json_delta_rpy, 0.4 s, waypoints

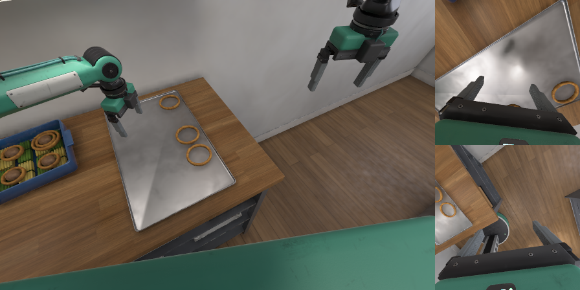R 489 -351 297, 0 0 -100, 0 -100 0, 110. L 633 216 97, -1 0 -100, 94 -34 -1, 103. Base. Camera 129 -11 582, 60 -8 -80, -14 -99 0

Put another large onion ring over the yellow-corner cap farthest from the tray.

{"right": {"position": {"x": -0.1, "y": -1.1, "z": -0.6}, "rotation": {"roll": 0.0, "pitch": -0.1, "yaw": 0.0}}, "left": {"position": {"x": -8.4, "y": -159.5, "z": -9.8}, "rotation": {"roll": -0.4, "pitch": 0.2, "yaw": 0.4}}}
